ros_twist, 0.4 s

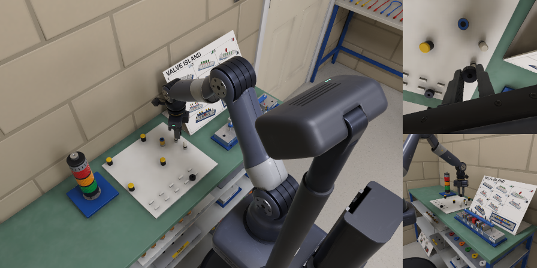R 535 -34 909, 1 0 -100, 62 -78 1, 23. Base. Camera -132 506 1904, 46 -46 -76, -71 -71 0

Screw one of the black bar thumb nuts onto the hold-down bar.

twist: {linear: {x: -0.089, y: -0.187, z: 0.031}, angular: {x: -0.01, y: 0.03, z: 1.54}}
gripper: {position: 0.000}
cmd_vel: {linear: {x: 0.000, y: 0.000}, angular: {z: 0.000}}
